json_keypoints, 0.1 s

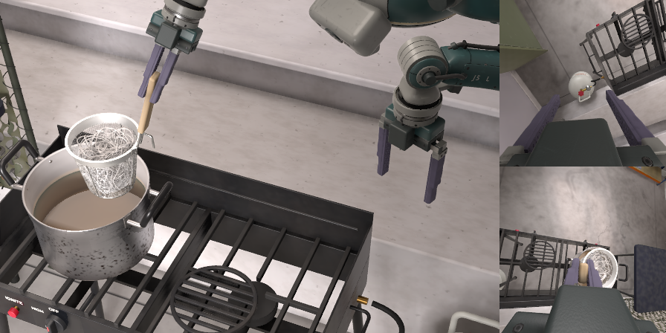R 507 -148 489, 51 -9 -85, 35 -88 31, 11. L 349 282 452, 0 0 -100, 0 -100 0, 80. Camera 1159 787 1375, -50 -53 -69, -71 71 -3
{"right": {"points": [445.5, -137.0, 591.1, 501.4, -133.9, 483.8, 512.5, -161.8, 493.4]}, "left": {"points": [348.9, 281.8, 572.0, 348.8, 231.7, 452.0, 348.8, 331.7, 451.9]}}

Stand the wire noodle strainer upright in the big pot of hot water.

{"right": {"points": [454.7, -184.3, 567.7, 512.8, -188.1, 462.3, 519.8, -205.7, 468.7]}, "left": {"points": [349.1, 281.7, 572.4, 349.1, 231.7, 452.4, 349.0, 331.7, 452.4]}}
